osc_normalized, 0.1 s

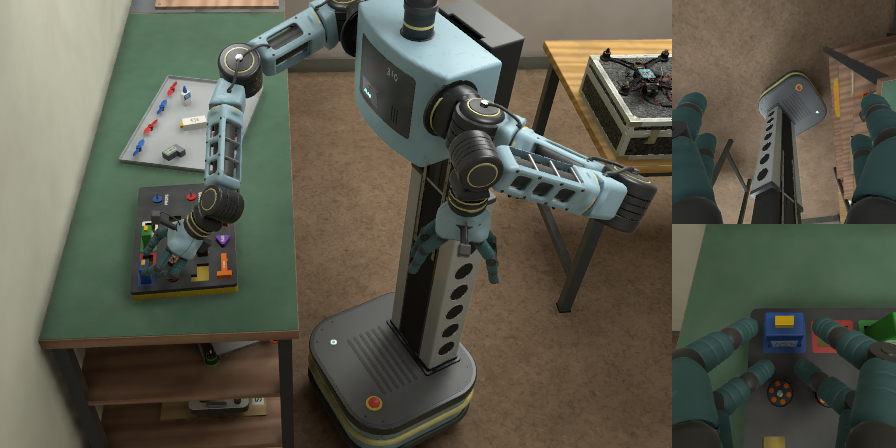R 631 -42 919, 64 -25 -72, -36 -93 1, 40, tips 19 -27 131, 19 29 131, -19 16 128, -19 -16 128. L 235 422 1173, 0 0 -100, 80 -60 0, 112, tips 19 66 131, 19 -66 131, -19 -66 131, -19 66 131. Base. Camera 821 1028 2046, -36 -62 -70, -88 48 3

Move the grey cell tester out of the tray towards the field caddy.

[-0.034, -0.074, 0.066, 0.007, 0.048, 0.028, 0.31, 0.000, 0.000, 0.000, 0.000, 0.000, 0.000, 0.000, 0.010, 0.006, 0.000, -0.007, 0.006, 0.000, 0.000, 0.000, 0.000, 0.000, 0.000, -1.00, 0.000, 0.000, 0.000, 0.000, 0.000, 0.000, 0.000, 0.000, 0.000, 0.000, 0.000, 0.000, 0.000, 0.000, 0.000]
